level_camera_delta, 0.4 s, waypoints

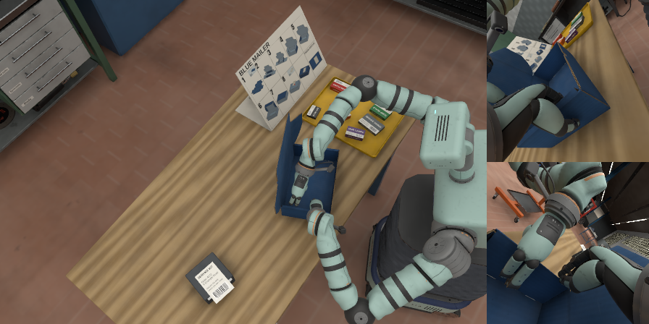R 47 1317 564, -20 97 -15, -42 -22 -88, 0, tips 13 38 102, 19 44 106, 3 40 104. L 112 1382 540, -10 99 2, -2 2 -100, 13, tips 13 -27 103, 17 -52 105, 4 -54 105. Base. Camera 1423, -9 87 48, 99 10 0

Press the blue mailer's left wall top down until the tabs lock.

R500503498500494500501t500500500i499497499m500501500 L500500501502500500487t505467481i500521490m500517492 B500500500
